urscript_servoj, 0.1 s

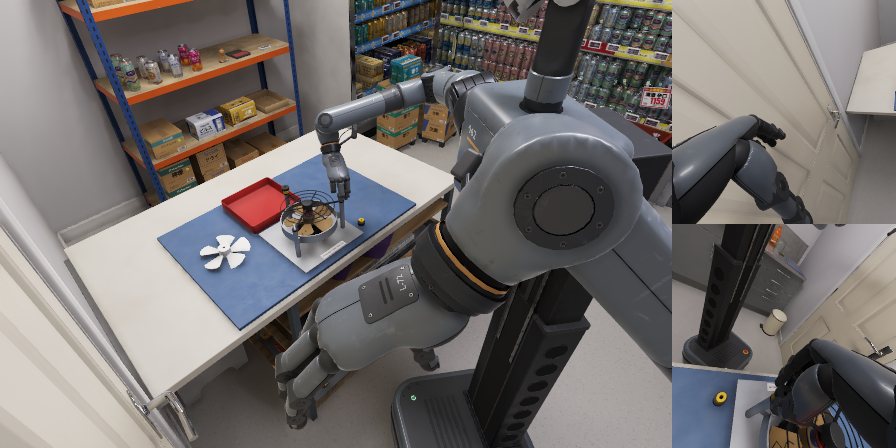R joints -17 74 1 99 111 -82 -99, 346 -455 166, -1 1 -100, -9 100 1, 16, tips 17 29 123, 25 59 125, 6 62 124, -14 43 56. L joints -5 88 50 121 94 -97 28, 428 415 615, 0 0 -100, -100 0 0, 96, tips 17 13 122, 29 -106 123, 6 -107 125, -18 -107 121. Torso joints 863. Base. Camera 459 602 946, -6 -76 -65, -99 12 -5
servoj([-0.2935, 1.2980, 0.0203, 1.7308, 1.9344, -1.4239, -1.7229]) # right
rq_move(213) # right
set_thumb([0.017, 0.029, 0.123]) # right
set_index([0.025, 0.059, 0.125]) # right
set_middle([0.006, 0.062, 0.124]) # right
set_ring([-0.014, 0.043, 0.056]) # right
servoj([-0.0910, 1.5349, 0.8782, 2.1085, 1.6370, -1.7005, 0.4966]) # left
rq_move(0) # left
set_thumb([0.017, 0.013, 0.122]) # left
set_index([0.029, -0.106, 0.123]) # left
set_middle([0.006, -0.107, 0.125]) # left
set_ring([-0.018, -0.107, 0.121]) # left
set_torso([0.863])
set_base([0.000, 0.000, 0.0000])

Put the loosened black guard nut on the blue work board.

servoj([-0.0576, 1.3165, -0.2014, 1.6827, 1.8713, -1.6470, -2.0285]) # right
rq_move(253) # right
set_thumb([0.018, 0.043, 0.119]) # right
set_index([0.024, 0.053, 0.123]) # right
set_middle([0.006, 0.057, 0.122]) # right
set_ring([-0.013, 0.043, 0.056]) # right
servoj([-0.0910, 1.5350, 0.8771, 2.1036, 1.6373, -1.7001, 0.4926]) # left
set_base([0.000, 0.000, 0.0003])
